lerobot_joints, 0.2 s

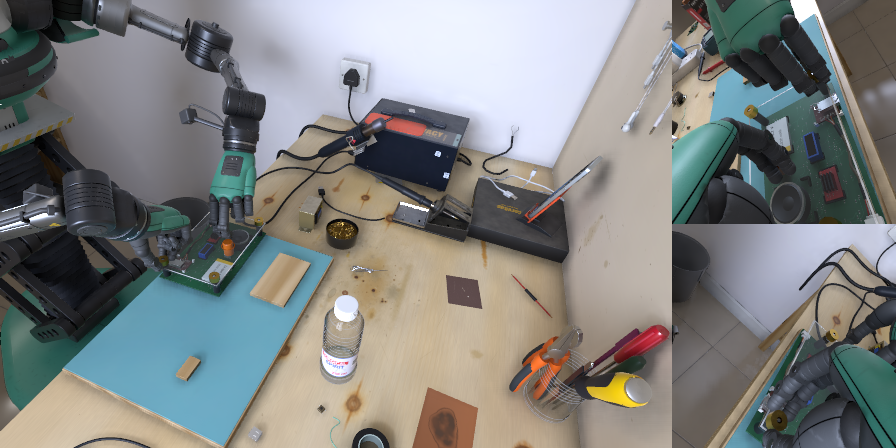R joints 52 28 -42 88 80 -87 -62, 492 -70 61, 1 0 -100, -20 98 -1, 14, tips 15 32 125, 24 62 126, 6 60 126, -10 40 66, -22 40 59. L joints 68 40 -68 91 84 -58 -30, 533 64 61, 1 0 -100, -32 95 0, 41, tips 15 -18 125, 24 -74 125, 6 -75 125, -10 -40 66, -21 -40 59. Torso joints 218. Base. Camera 926 -399 558, -27 72 -64, 91 41 7
{"right_j1.pos": 52.2, "right_j2.pos": 28.2, "right_j3.pos": -42.3, "right_j4.pos": 87.6, "right_j5.pos": 80.3, "right_j6.pos": -87.2, "right_j7.pos": -61.7, "right_grip.pos": 14, "right_thumb_x.pos": 15.2, "right_thumb_y.pos": 32.4, "right_thumb_z.pos": 124.6, "right_index_x.pos": 23.7, "right_index_y.pos": 61.5, "right_index_z.pos": 125.5, "right_middle_x.pos": 6.0, "right_middle_y.pos": 60.4, "right_middle_z.pos": 125.8, "right_ring_x.pos": -9.7, "right_ring_y.pos": 40.5, "right_ring_z.pos": 65.7, "right_little_x.pos": -21.7, "right_little_y.pos": 39.5, "right_little_z.pos": 59.2, "left_j1.pos": 68.4, "left_j2.pos": 39.8, "left_j3.pos": -68.4, "left_j4.pos": 91.0, "left_j5.pos": 84.3, "left_j6.pos": -58.0, "left_j7.pos": -30.0, "left_grip.pos": 43, "left_thumb_x.pos": 14.9, "left_thumb_y.pos": -17.9, "left_thumb_z.pos": 124.9, "left_index_x.pos": 23.7, "left_index_y.pos": -74.0, "left_index_z.pos": 125.3, "left_middle_x.pos": 6.4, "left_middle_y.pos": -74.7, "left_middle_z.pos": 125.2, "left_ring_x.pos": -9.5, "left_ring_y.pos": -40.5, "left_ring_z.pos": 65.7, "left_little_x.pos": -21.3, "left_little_y.pos": -39.5, "left_little_z.pos": 59.1, "t1.pos": 217.9, "forward.pos": 0.0, "left.pos": 0.0, "turn_left.pos": 0.0}

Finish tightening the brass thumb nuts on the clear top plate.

{"right_j1.pos": 52.4, "right_j2.pos": 28.1, "right_j3.pos": -42.3, "right_j4.pos": 87.3, "right_j5.pos": 80.3, "right_j6.pos": -87.3, "right_j7.pos": -61.8, "right_grip.pos": 0, "right_thumb_x.pos": 15.2, "right_thumb_y.pos": 36.4, "right_thumb_z.pos": 124.5, "right_index_x.pos": 23.6, "right_index_y.pos": 57.5, "right_index_z.pos": 125.5, "right_middle_x.pos": 6.0, "right_middle_y.pos": 57.9, "right_middle_z.pos": 124.9, "right_ring_x.pos": -9.8, "right_ring_y.pos": 40.7, "right_ring_z.pos": 65.4, "right_little_x.pos": -21.3, "right_little_y.pos": 39.6, "right_little_z.pos": 58.7, "left_j1.pos": 67.5, "left_j2.pos": 39.9, "left_j3.pos": -68.5, "left_j4.pos": 90.5, "left_j5.pos": 84.6, "left_j6.pos": -57.1, "left_j7.pos": -31.1, "left_grip.pos": 44, "left_thumb_x.pos": 14.9, "left_thumb_y.pos": -16.9, "left_thumb_z.pos": 124.9, "left_index_x.pos": 23.7, "left_index_y.pos": -73.8, "left_index_z.pos": 125.3, "left_middle_x.pos": 6.4, "left_middle_y.pos": -74.0, "left_middle_z.pos": 125.6, "left_ring_x.pos": -9.6, "left_ring_y.pos": -40.6, "left_ring_z.pos": 66.2, "left_little_x.pos": -21.1, "left_little_y.pos": -39.5, "left_little_z.pos": 59.6, "t1.pos": 217.5, "forward.pos": 0.0, "left.pos": 0.0, "turn_left.pos": 0.0}
